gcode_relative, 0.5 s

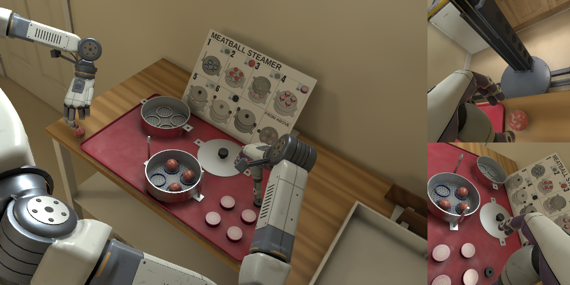R 569 -219 208, 0 0 -100, 37 93 0, 96, tips 15 -12 123, 23 106 124, 6 106 125, -10 40 66, -21 39 60. L 380 343 78, 0 0 -100, 78 62 0, 47, tips 14 -15 125, 24 -78 125, 6 -78 125, -10 -40 66, -22 -39 60. Base. Camera 26 -568 952, 53 47 -71, 75 -65 12

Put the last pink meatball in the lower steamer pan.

T2 G91 G1 X-0.3 Y-0.9 Z-33.2 A0.0 B0.0 C0.0 S47.6
